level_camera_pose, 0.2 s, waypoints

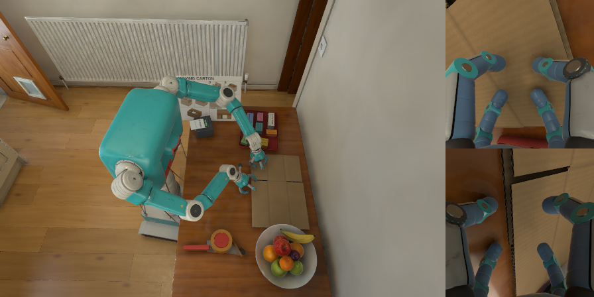R 177 1350 645, 65 76 -3, 50 -46 -73, 64, tips 0 -38 123, 39 0 123, 0 39 123, -38 0 123. L 240 1351 789, 27 94 -19, -93 22 -29, 41, tips 0 26 123, 29 0 123, 0 -29 123, -27 0 123. Base. Camera 2129, 1 83 56, 100 -1 0
R544837411565576497550454427064t500500500i500500500m500500500r500500500 L560838447527594481407522471041t500500500i500500500m500500500r500500500 B500500500

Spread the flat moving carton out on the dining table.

R547837411565576497550454427065t500499500i501500500m500501500 L560841447528594482407522471051t500510503r492500502
